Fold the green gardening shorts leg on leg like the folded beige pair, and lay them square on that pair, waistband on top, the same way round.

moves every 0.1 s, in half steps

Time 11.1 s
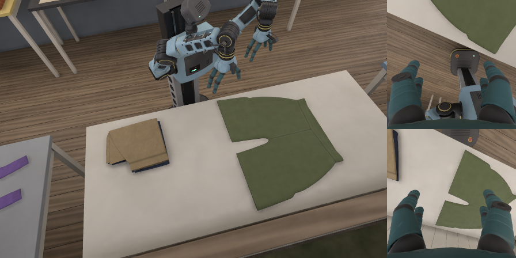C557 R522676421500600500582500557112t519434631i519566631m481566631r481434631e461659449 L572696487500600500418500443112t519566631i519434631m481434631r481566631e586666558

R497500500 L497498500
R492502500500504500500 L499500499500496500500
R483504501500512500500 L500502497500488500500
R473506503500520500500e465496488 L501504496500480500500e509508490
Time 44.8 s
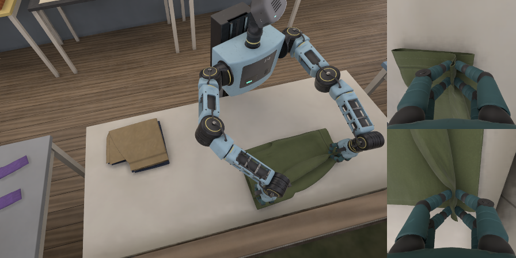C557 R560750321497599513522514403002t518495631i519513631m481512631r481495631e503677361 L654750368495597524521524405001t519512630i519495632m481494632r481511631e635687429

hold
hold
hold
hold
R496482513 L499488510
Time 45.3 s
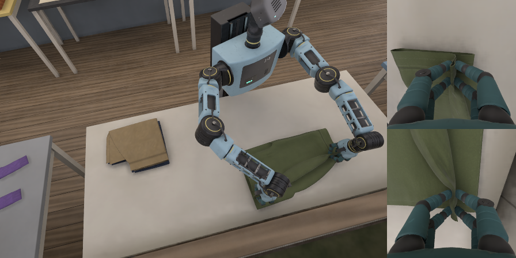C557 R560750321497599513522514403002t518495631i519513631m481512631r481495631e503677361 L654750368495597524521524405001t519512630i519495632m481494632r481511631e635688428

R493464523 L498478517
R492446533 L496470526
R491438543 L495464533
R490430550e467466510 L493458537
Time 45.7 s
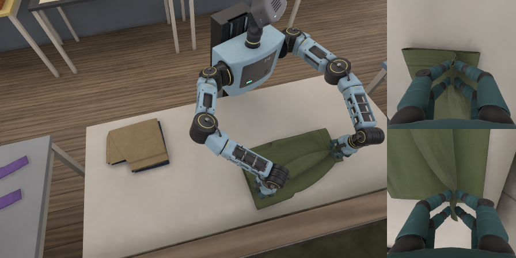C557 R558741327497599513522513403002t518495631i519513631m481512631r481495631e498674362 L653745372495597523521524405001t519512630i519495632m481494632r481511631e645681433

R487422559 L492454539
R484416569 L491452543
R483412579 L490450547e539454541
R482410586 L488448554
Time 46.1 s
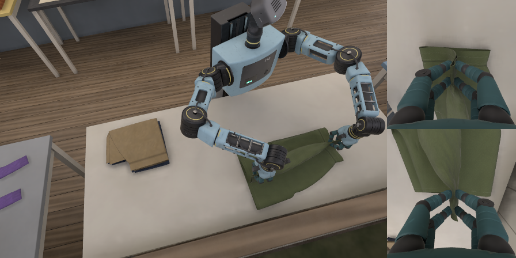C557 R556726339497599512522513403002t518495631i519513631m481512631r481495631e489668365 L651737379496597523521524405001t519512630i519495632m481494632r481511631e654673441

R480410590 L489446557
R479412592 L487448559
R479414592 L487450556
R479420589e471478520 L487454556
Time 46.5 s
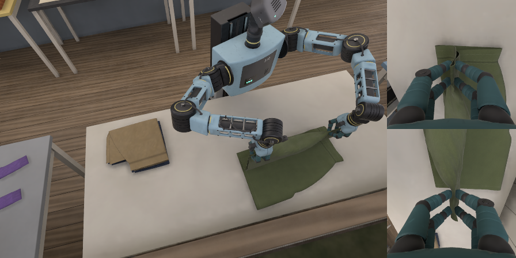C557 R552711355497599512522512403002t518495631i519513631m481512631r481495631e481664369 L649728388495597523521523405001t519512630i519495632m481494632r481511631e660665450

R480428585e477476520 L488456554
R483436579 L488462552
R482444576 L490468547
R484456572 L489474544
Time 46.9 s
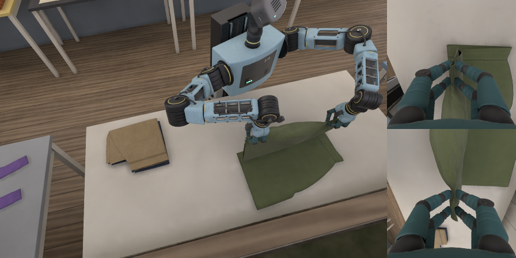C557 R549700368497599512522513403002t518495631i519513631m481512631r481495631e476660373 L647722397495597523521524405001t519512630i519495632m481494632r481511631e664661459

R485466567 L491478543
R486474563 L491484540
R487480559 L492486536
R488484552 L493490531
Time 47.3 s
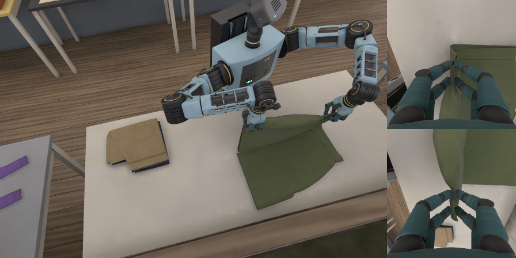C557 R547696379497599512522513403002t518495631i519513631m481512631r481495631e474659374 L646719404495597523521524405001t519512630i519495632m481494632r481511631e667660465

R489490544 L493494529
R493494529 L495496520
hold
hold
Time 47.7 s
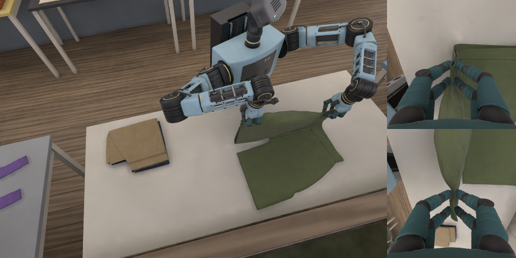C557 R546695384497599513522513403002t518495631i519513631m481512631r481495631e473659375 L645719407495597523521524405001t519512630i519495632m481494632r481511631e668659468

hold
hold
hold
hold
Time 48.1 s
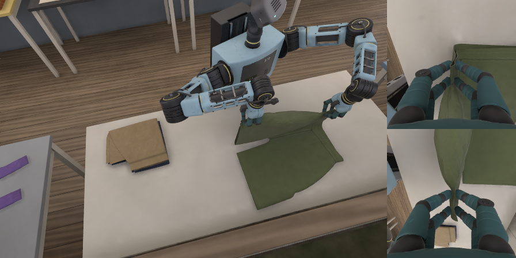C557 R546695383497599513522514403002t518495631i519513631m481512631r481495631e473659375 L645719407495597524521524405001t519512630i519495632m481494632r481511631e668659468

hold
hold
hold
hold
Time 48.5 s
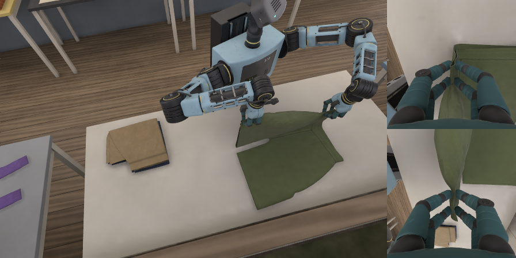C557 R546695383497599513522514403002t518495631i519513631m481512631r481495631e473659375 L645719407495597524521524405001t519512630i519495632m481494632r481511631e668659468

hold
hold
hold
hold
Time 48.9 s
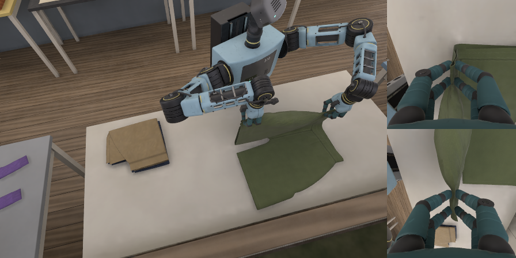C557 R546695383497599513522514403002t518495631i519513631m481512631r481495631e473659375 L645719407495597524521524405001t519512630i519495632m481494632r481511631e668659468

hold
hold
hold
hold
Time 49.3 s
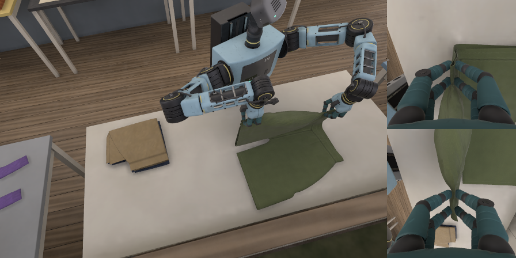C557 R546695383497599513522514403002t518495631i519513631m481512631r481495631e473659375 L645719407495597524521524405001t519512630i519495632m481494632r481511631e668659468

hold
hold
hold
hold
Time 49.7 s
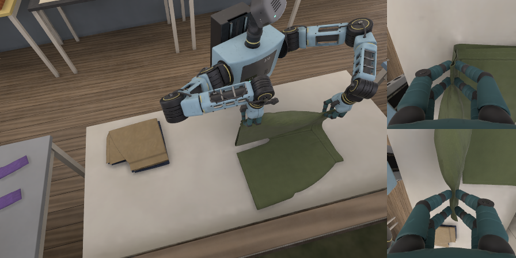C557 R546695383497599513522514403002t518495631i519513631m481512631r481495631e473659375 L645719407495597524521524405001t519512630i519495632m481494632r481511631e668659468

hold
hold
R501500496503500500500 L503500497501500501500
R505504486504500501500 L504500493503500500500
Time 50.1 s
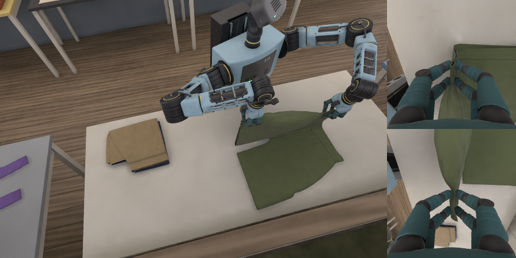C557 R546695383497599514522514404002t518495631i519513631m481512631r481495631e473659375 L645719406494597524521525405001t519512630i519495632m481494632r481511631e668659467

R507506477507500501500 L505502488504500501500
R507510471507502501500e510498495 L505504483504500501500
R507514469507500501500 L503506481506500500500
R507518466507500501500 L505508480506500500500
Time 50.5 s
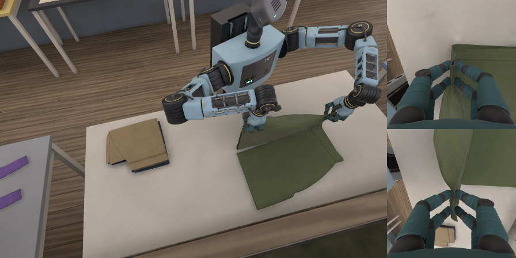C557 R547697377496598519522519404002t518495631i519513631m481512631r481495631e475659374 L646720403494596527521528406001t519512630i519495632m481494632r481511631e666660463

R508524461509500502500 L505512480507500501500
R508530461511500502500 L506516478507500501500
R509536460511500502500 L506520476507500501500
R509542460511500502500 L506522476507500501500
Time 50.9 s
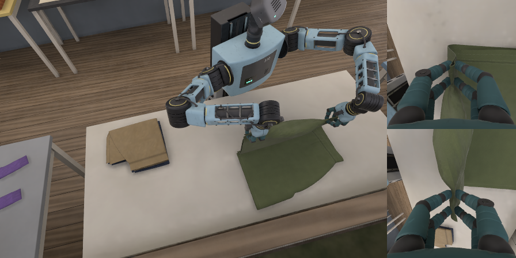C557 R549703370494596526521527406002t518495631i519513631m481511631r481495631e477661372 L647723398493594532521533408001t519512630i519495632m481494632r481511631e664662457

R509544457513500504500 L506524473509500502500
R511546456513500504500 L506526473509500502500
R511546456513500504500 L507528471509500502500
R511548456511500502500 L507530471509500502500
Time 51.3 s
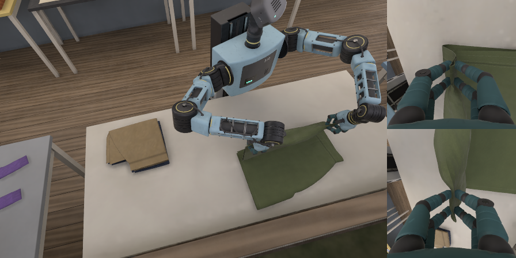C557 R551711362492593535521536409001t518495631i519512631m481511631r481495631e482664369 L649728393491592538521539410001t519512630i519495632m481494632r481511631e660666449

R511548456509500502500 L506528473507500501500
R511546456507500501500 L506528473506502500500
R509544457506500500500e533508487 L506526476506502500500
R508542461504500501500 L506524476
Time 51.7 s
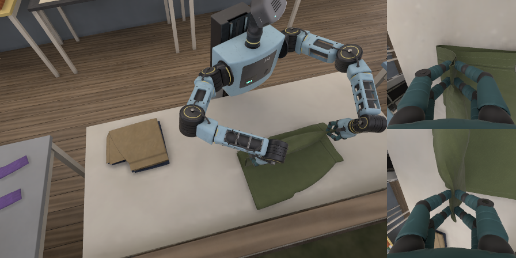C557 R553720354491591540520541411001t518495631i519512631m481511631r481495631e488667366 L650733388491590542520543412001t519511630i519495632m481494632r481511631e654671442

R507538466504500501500 L505522480503500500500
R507530471 L505518483
R505520483 L504512490
hold
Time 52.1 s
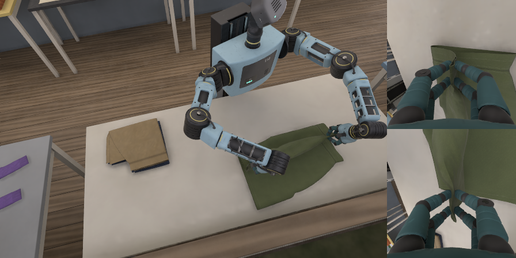C557 R554725348491591541520543412001t518495631i519512631m481511631r481495631e492668364 L650736384491590543520544413001t519511630i519495632m481494632r481511631e649675437

hold
hold
hold
hold
R501506493 L501502499
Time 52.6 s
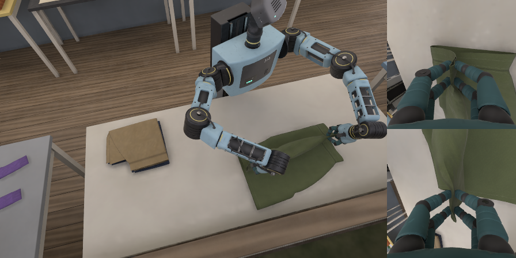C557 R554725349491591541520542412001t518495631i519512631m481511631r481495631e492668364 L650736384491590543520544412001t519511630i519495632m481494632r481511631e649675437

R503516484 L502508491497500500500
R506526476 L504514487496500499500r500460470
R507530471497500500500 L505518483494500500500
R507534469 L505520480493500499500
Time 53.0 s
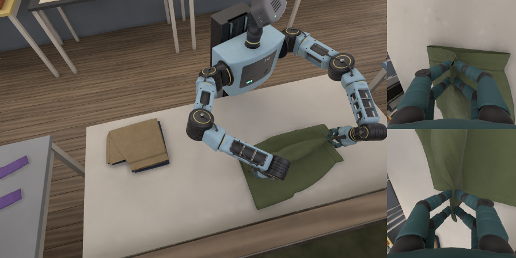C557 R555730344491591541520542412001t518495631i519512631m481511631r481495631e495670363 L651738382491591541520542412001t519511630i519495632m481494632r481511631e647678435

R505536467496500499500 L506520478491500498500
R507540466494500497500 L505522477490500496500
R507540466491500498500 L506524478489500498500
R507542466489500498500 L506524478487500496500
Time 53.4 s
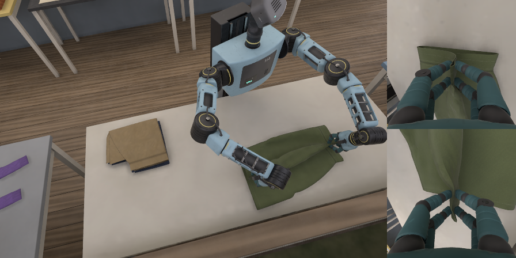C557 R556737338492592539521539410001t518495631i519512631m481511631r481495631e499673362 L652742377492593536521537409001t519511630i519495632m481494632r481511631e643681432

R507542466489500498500 L505524480487500496500
R507540469489500498500 L505522483487500496500
R506538473489500498500 L503522484487500496500
R506534476487500496500e515508498 L504520487487502496500
